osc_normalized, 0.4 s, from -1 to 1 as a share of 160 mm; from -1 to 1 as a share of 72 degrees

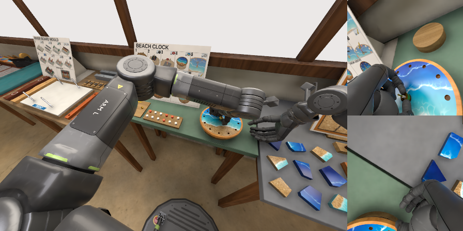R 538 -148 830, 6 83 -56, -4 -55 -83, 21, tips 15 29 124, 21 65 126, 4 65 126, -12 65 122, -27 67 109. L 536 -17 829, 0 0 -100, -87 -49 0, 4, tips 18 -33 107, 18 -59 107, 7 -45 63, -10 -43 56, -22 -42 51. Base. Camera 159 30 1253, 59 29 -75, 37 -93 -7

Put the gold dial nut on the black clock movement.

[0.000, 0.000, 0.000, 0.000, 0.000, 0.000, 0.55, 0.000, 0.000, 0.000, 0.000, 0.000, 0.000, 0.000, 0.000, 0.000, 0.000, 0.000, 0.000, 0.000, 0.000, 0.000, 0.008, -0.001, 0.000, 0.000, -0.002, -0.617, 0.99, 0.000, 0.000, 0.000, 0.000, 0.000, 0.000, 0.000, 0.000, 0.000, 0.000, 0.000, 0.000, 0.000, 0.000, 0.000, 0.000, 0.000, 0.000]
